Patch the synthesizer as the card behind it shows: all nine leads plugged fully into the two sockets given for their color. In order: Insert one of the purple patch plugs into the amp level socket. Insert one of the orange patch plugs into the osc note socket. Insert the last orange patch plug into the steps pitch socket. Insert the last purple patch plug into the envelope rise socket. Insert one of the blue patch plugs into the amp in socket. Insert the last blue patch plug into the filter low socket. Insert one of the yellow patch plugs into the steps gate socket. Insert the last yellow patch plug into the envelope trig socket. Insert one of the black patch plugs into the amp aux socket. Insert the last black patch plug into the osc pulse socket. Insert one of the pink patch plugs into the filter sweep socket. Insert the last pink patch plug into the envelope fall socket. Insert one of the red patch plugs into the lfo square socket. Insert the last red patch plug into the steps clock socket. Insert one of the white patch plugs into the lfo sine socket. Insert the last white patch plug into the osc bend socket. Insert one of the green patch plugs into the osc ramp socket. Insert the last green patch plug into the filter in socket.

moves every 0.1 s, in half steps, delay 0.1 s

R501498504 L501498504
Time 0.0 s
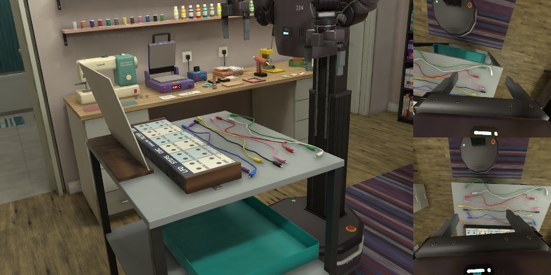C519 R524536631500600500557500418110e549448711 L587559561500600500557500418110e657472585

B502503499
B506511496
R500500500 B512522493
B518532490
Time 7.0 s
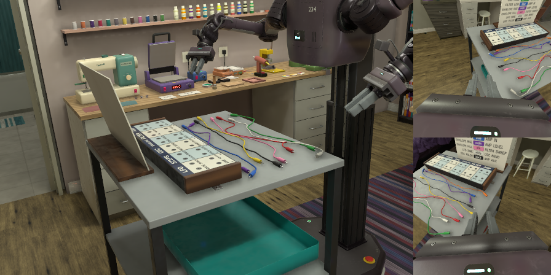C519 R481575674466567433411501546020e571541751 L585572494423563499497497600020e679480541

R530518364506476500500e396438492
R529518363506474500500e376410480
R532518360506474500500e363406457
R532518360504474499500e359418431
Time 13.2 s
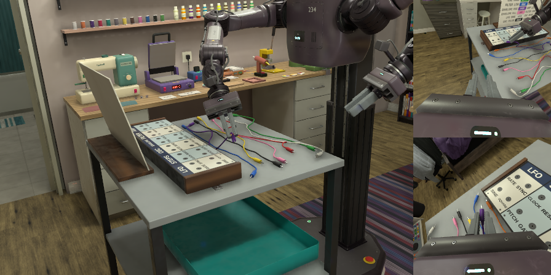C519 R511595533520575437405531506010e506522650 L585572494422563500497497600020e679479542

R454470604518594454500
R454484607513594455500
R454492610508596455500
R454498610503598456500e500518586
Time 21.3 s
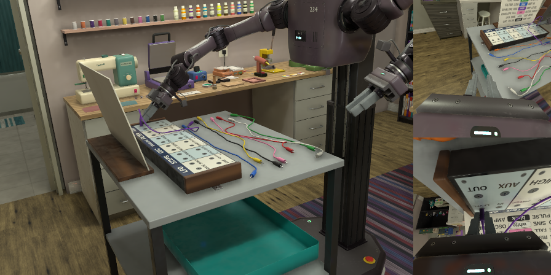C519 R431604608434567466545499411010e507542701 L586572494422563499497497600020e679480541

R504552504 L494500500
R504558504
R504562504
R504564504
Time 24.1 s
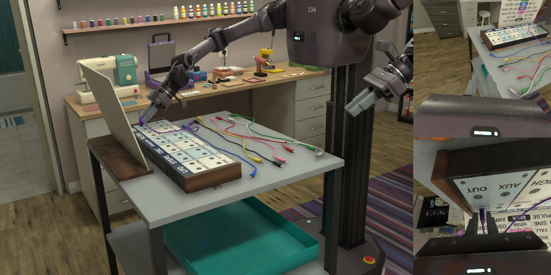C519 R431604608433566466545499411020e507543702 L585572494422563499497497600020e679480542

hold
R501498504
R504496504
R510492508499500501500
R525476515
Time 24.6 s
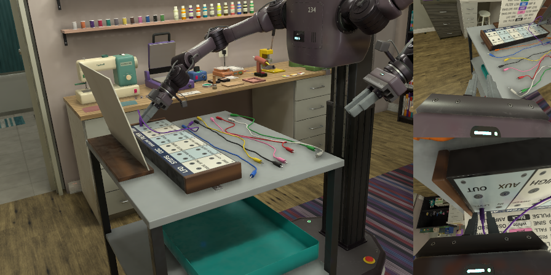C519 R431604608433566466545499411019e508543703 L585572494423563499497497600020e679480541

R540460523
R552448531503496500500
R561442531507490502500
R567440523520474507500
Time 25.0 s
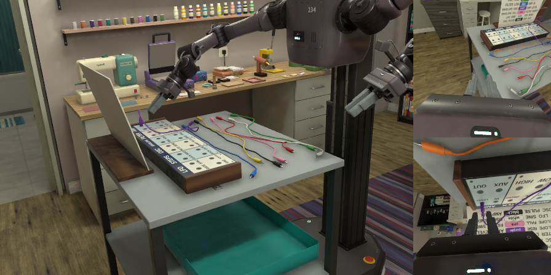C519 R442593614433566465548502412019e511538714 L585572494422563500497497600020e679480541

R572442510532456511500
R573450488543436518500e498462515
R574462465548424524500
R569478445548418526500
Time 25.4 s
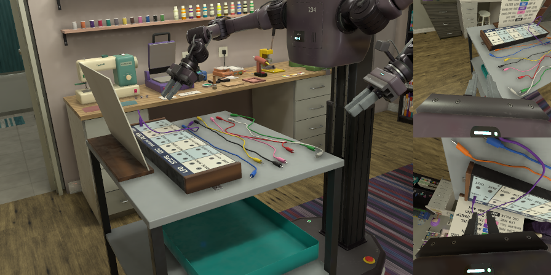C519 R456583613441568458575528440019e512532718 L585572494422563499497497600020e679480541

R563490432547416528500
R555496423544416533500
R552498420541414536500
R550500422536414537500e476486444
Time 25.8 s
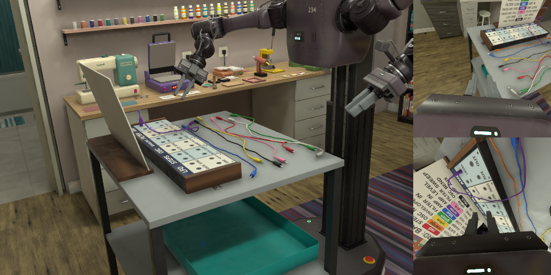C519 R471581595456573448578560517019e506530707 L585572493423563499497497600020e679480541

R552500423532414538500e477480445
R552500423529412541500
R550500425525412542500
R549500423520414546500
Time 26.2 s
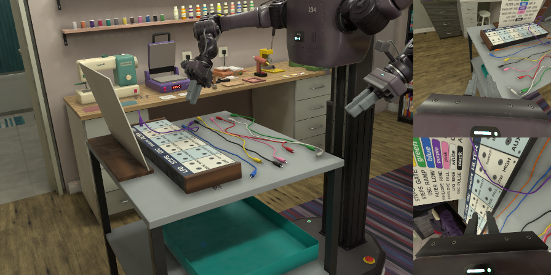C519 R481581580469574441535567566019e502527698 L585572494423563499497497600020e679480541

R550500422516414547500
R552500423513412547500
R550500425510414550500e495478435
R550502425506414551500e498474432
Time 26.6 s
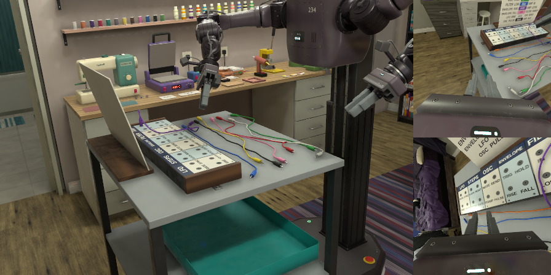C519 R493582559486574434454555570019e500523681 L585572493423563499497497600020e679480542

R549506423502414552500
R546516426497416554500
R543526428493416555500
R539540432490418555500
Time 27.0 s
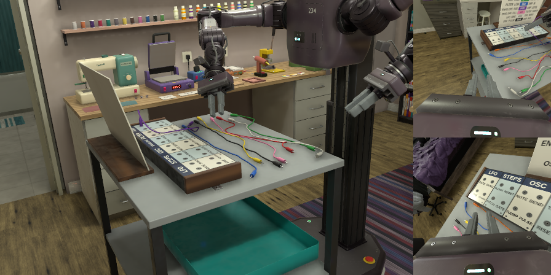C519 R503585544500571430409529529019e500520669 L585572493423563499497497600020e680480542

R533548438488424552500
R525552450488438543500
R519554461488454535500
R513546475492472521500
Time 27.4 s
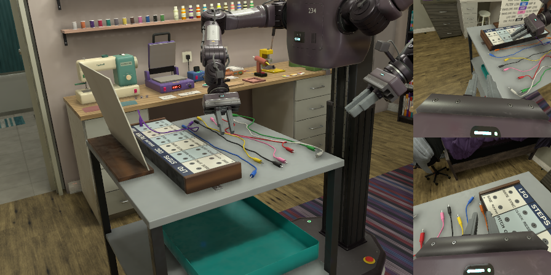C519 R509596531513568428403494476019e504521654 L585572493423563499497497600020e680480542

R506536486497488508500
R503522494
R501510499
hold
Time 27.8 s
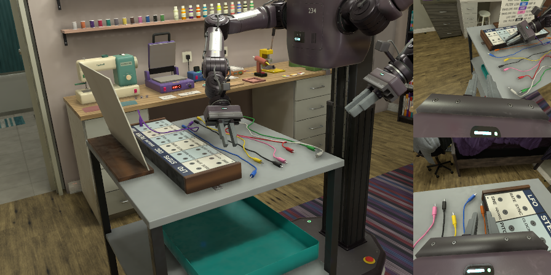C519 R510603527516567427406487468019e507526648 L585572494423563499497497600020e680480542

hold
hold
R506512495499500501481
R510528488
R510536488
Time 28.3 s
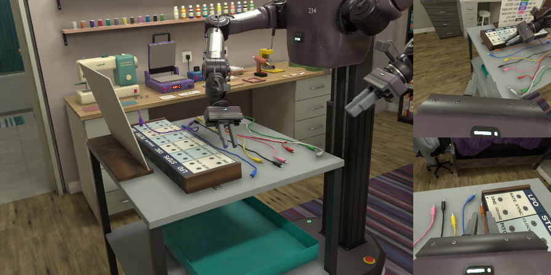C519 R511606526515567427406487468019e508528646 L585572494422563499497497600020e680480542

R508536490
R503530494
R497522497
R492514497
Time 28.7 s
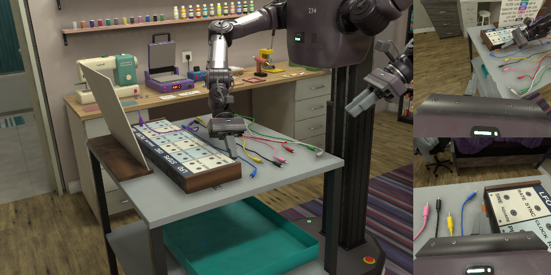C519 R512613523515567427406486468000e511532643 L585572493423563500497497600020e680480542

R490510495
R490510498
R499514501
R507510505
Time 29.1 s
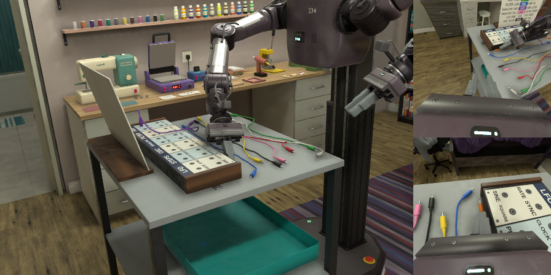C519 R510616522515567427406486468000e513535640 L585572493423563499497497600020e680480542

R514504509
R521502514
R522500515
R516492512
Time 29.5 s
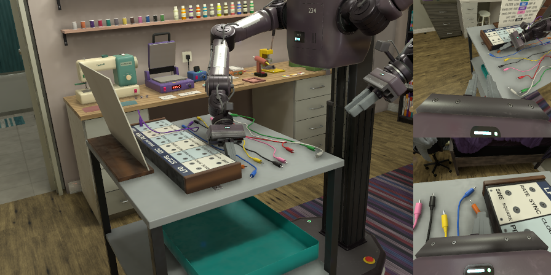C519 R512617523515566427406486468000e512535642 L585572494422563499497497600020e679480542

R510486508
R504486504
hold
hold
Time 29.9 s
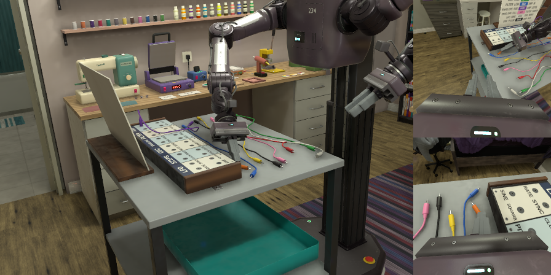C519 R514615524515567427406486468000e511534643 L585572493422563500497497600020e680480542

hold
hold
hold
R500492506507488493523
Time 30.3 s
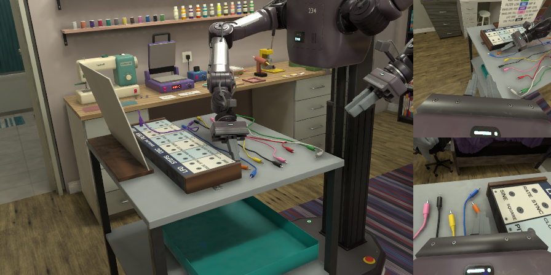C519 R514615524515567427406486468000e511534643 L585572493422563499497497600020e680480542

R498486513515476487500
R495474521515476487500
R493470525513480491500
R495476521509488495500
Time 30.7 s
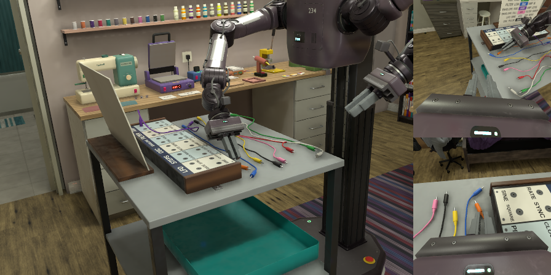C519 R513612526529571436411496455015e512530640 L585572493423563499497497600020e680480542

R498484515
hold
hold
hold
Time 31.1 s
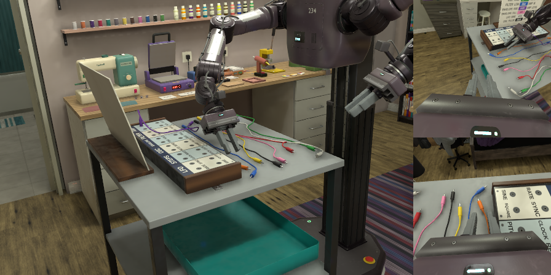C519 R512609529534572440413500451023e512527640 L585572494422563499497497600020e680480542

hold
hold
R506500495
R513506485
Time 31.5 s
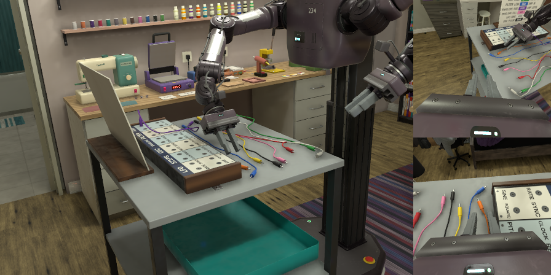C519 R512609529534572440413500450023e512527640 L585572493422563500497497600020e680480542

R519516477
R521524470
R518528473
R515528481497500500500
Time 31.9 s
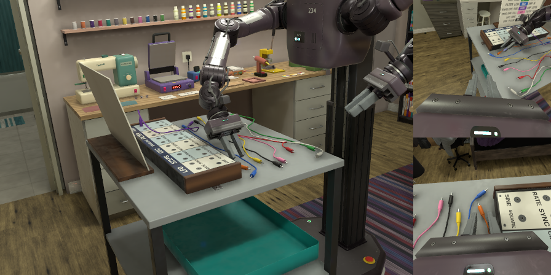C519 R516613522535572440413500450023e518532632 L585572493423563499497497600020e680480542

R510520491
R504510499
hold
R503500503
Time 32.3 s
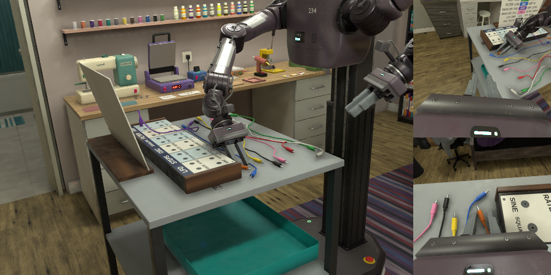C519 R518617520535572439413500450023e521535630 L585572493423563499497497600020e680480542

hold
hold
R501498504500500500477
hold
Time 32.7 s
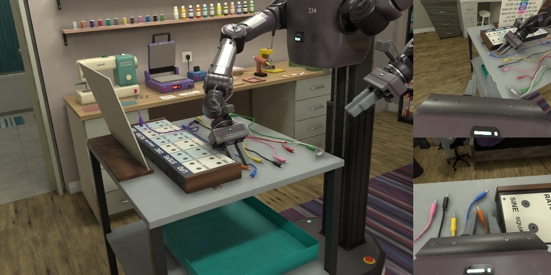C519 R518618520535572439413500450023e521535630 L585572493422563499497497600020e680480542

hold
hold
hold
hold
hold
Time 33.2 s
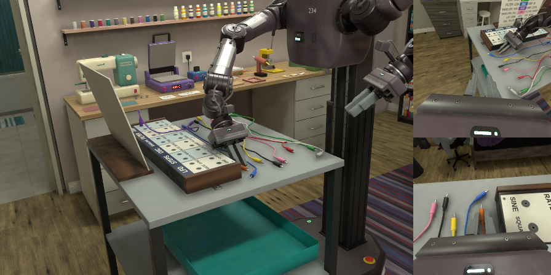C519 R518618520535572439413500450010e521535630 L585572493422563499497497600020e680480542

hold
R500492506
R500486508500502500500
R495472515503508497500
R492460521506516492500
R487448525514536482500
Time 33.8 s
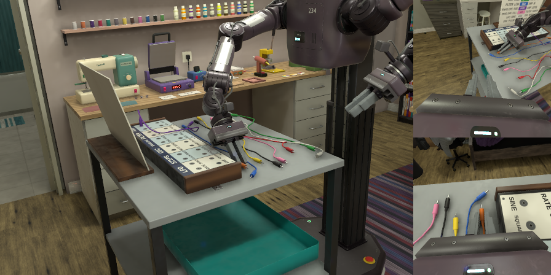C519 R517615521534572439412501453010e518533632 L585572493422563500497497600020e680480542

R487442528523558471500
R487440531527574464500
R487442531527586459500e479482533
R487444533523592457500e481490536
